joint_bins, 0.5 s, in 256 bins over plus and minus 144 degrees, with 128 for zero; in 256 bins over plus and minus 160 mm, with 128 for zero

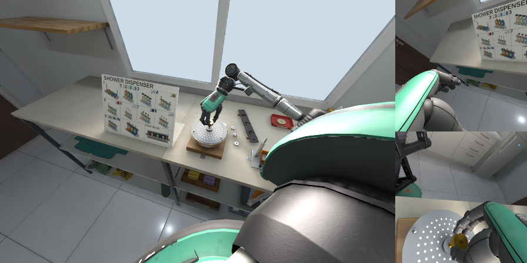R joints 32 59 -21 89 100 -95 -78, 425 -336 148, 0 -1 -100, -6 100 -1, 20, tips 14 28 124, 23 61 125, 5 65 125, -10 43 56, -22 42 51. L joints 90 66 -53 132 79 -100 60, 380 196 391, 0 0 -100, -100 0 0, 96, tips 15 12 123, 21 -106 124, 4 -106 125, -13 -107 122, -28 -104 102. Torso joints 356. Base. Head -32 45. Camera 82 -43 554, 58 -37 -73, -53 -85 2

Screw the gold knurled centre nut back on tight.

127 128 128 128 128 129 127 14 128 128 128 128 128 128 128 128 128 128 128 128 128 128 128 128 128 128 128 128 128 128 255 128 128 128 128 128 128 128 128 128 128 128 128 128 128 128 128 128 128 128 128 128
